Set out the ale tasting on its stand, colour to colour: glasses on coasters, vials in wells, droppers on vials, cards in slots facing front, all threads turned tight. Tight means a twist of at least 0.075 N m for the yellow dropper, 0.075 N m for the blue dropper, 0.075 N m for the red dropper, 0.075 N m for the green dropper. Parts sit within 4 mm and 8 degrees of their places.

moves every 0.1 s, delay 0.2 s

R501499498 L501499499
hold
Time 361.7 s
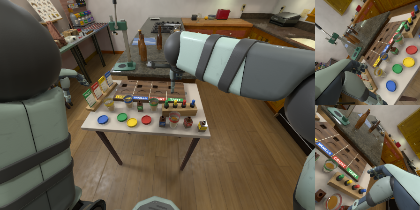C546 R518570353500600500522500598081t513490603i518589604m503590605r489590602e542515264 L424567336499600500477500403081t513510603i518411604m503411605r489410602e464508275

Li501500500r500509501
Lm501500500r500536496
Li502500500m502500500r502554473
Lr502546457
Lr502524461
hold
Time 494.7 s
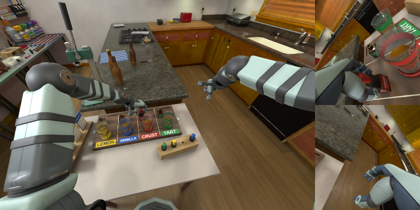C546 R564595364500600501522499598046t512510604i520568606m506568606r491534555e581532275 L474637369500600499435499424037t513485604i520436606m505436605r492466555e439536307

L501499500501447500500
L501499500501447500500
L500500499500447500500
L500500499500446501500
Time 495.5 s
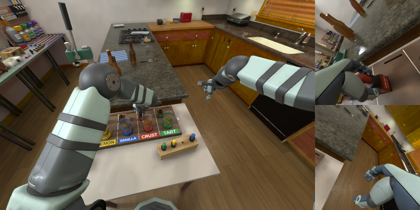C546 R564595364499600501522499598046t512510604i520568606m506568606r491534555e580532275 L474636369500600500572500431035t513484604i520437606m505437605r492466555e470543308

L499499498t500496500i500504500m500505500
Lt500496500
Lt500499499i500502499m500501499
L499500499500500500500t500492498i499505498m500503498r500500499
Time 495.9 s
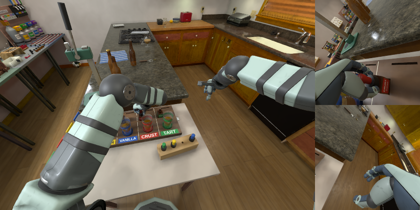C546 R564595364499600501522499598046t512510604i520568606m506568606r491534555e580532275 L474636369500600500587500451025t513480605i520443606m505443606r492466555e473547309

Lt501486496i499508498m500506497r500500497
Lt501483496i499508498m500507498
Li499508498m500507498
Li499509498m500508498r500500498
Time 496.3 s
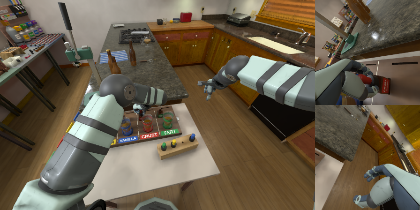C546 R564595364499600501522499598046t512510604i520568606m506568606r491534555e580532275 L474637369500600500587500451022t513479604i520444605m505444605r492466553e473547309

L500499499500502500500r500500498
L499499499500515500500m500508497r500500498
L499498499500530500500
L499498498500543499500t501486496m500506497r500500498
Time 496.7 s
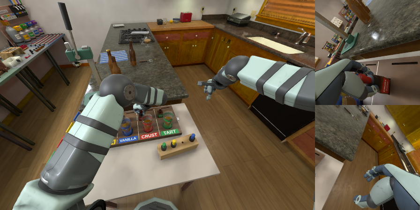C546 R564595364499600501522499598046t512510604i520568606m506568606r491534555e580532275 L474637369500600500586500449022t513479604i521445606m505444605r492466551e472545309

L499499498500550499500t501487497i498507498m500506498
L499499498500553499500m500505498r500499498
L500499499500553500500t501488497
L500500499500553500500
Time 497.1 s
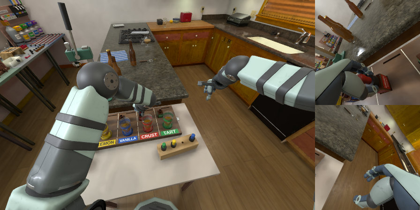C546 R564595364499600501522499598046t512510604i520568606m506568606r491534555e580532275 L474637369500600499539499408022t513479604i520445606m505444605r492466549e458535307

L500500499500553499500r500499499
L500499499500551499500e458510504
L500499499500548499500t498486496
L500499498500544500500t497485496i499509498r499499499
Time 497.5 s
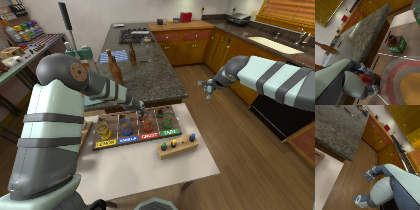C546 R564595364499600501522499598046t512510604i520568606m506568606r491534555e581532275 L474637369500600499465499406022t516479604i520444606m505444605r492465548e441534307

L500499498500541500500t493485495i500510497
L501499498500537500500i500511497m500505499
L501499497500534500500t495489497i500509497m500504499
L500499497500531500500t497496499i499503499m500502499
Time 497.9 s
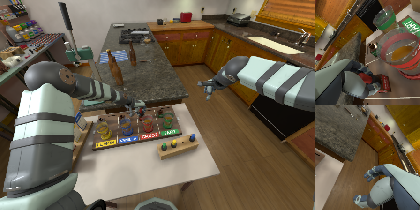C546 R564596364499600501522500598046t512510604i520568606m506568606r491534555e581532275 L474637369500600500417500444020t520477604i520443606m504445605r491464546e435541309

L499499498500527500500t500501500i499498500m500500499
L499499499500523500500t499502501i499497501
L499499499500520500500t497503501m501499500
L500499498500515500500t497503500i500498500m501499500
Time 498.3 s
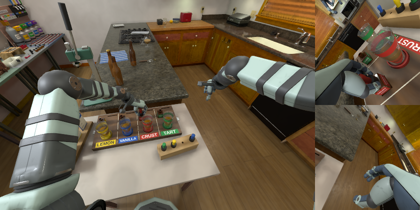C546 R564596364499600501522499598046t512510604i520568606m506568606r491534555e581532275 L474637368499600500402499483021t522477604i519443605m504444605r491464546e435548312

L501499498500509500500t498503500i500497500m501497500
L501499498500504500500t497507500i500493499m500492500r501501502
Lt495506500m500492500r501502505
Lt495503500i500497499m500495500r501502506
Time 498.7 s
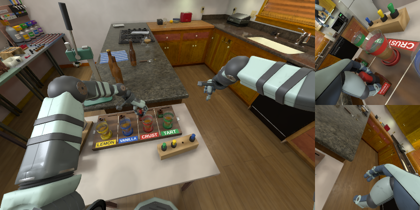C546 R564596364499600501522499598046t512510604i520568606m506568606r491534555e581532275 L474637368499600500400499501026t520480604i519440606m505443605r491464546e436551314

Lt496501500m501499501r500501506
Lt497500500r500500504
Lr500500503
hold
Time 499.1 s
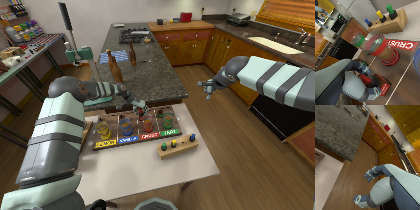C546 R564596364499600501522499598046t512510604i520568606m506568606r491534555e581532275 L474637368499600500400499502037t515485604i519435605m505436605r492466552e436552314

L502499498
hold
hold
hold
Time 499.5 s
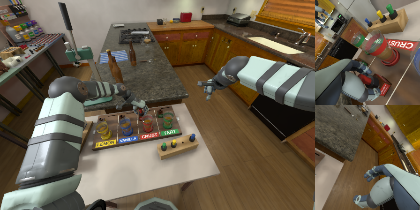C546 R564596364499600501522499598046t512510604i520568606m506568606r491534555e581532275 L474637368499600500400499502037t513485604i519436605m506436606r492466555e436552314

L500489498
L500478498
L501463498
L501456498
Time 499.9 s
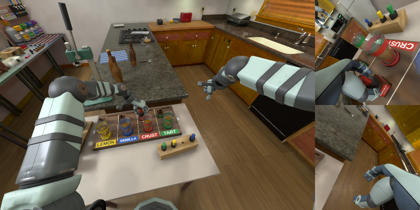C546 R564596364499600501522500598046t512510604i520568606m506568606r491534555e581532274 L474634368499600500400499502037t513485604i519436605m506436606r492466555e436549313

L501468498e491487492
L500487499e487499496
L500498499e487505499
Le489506500
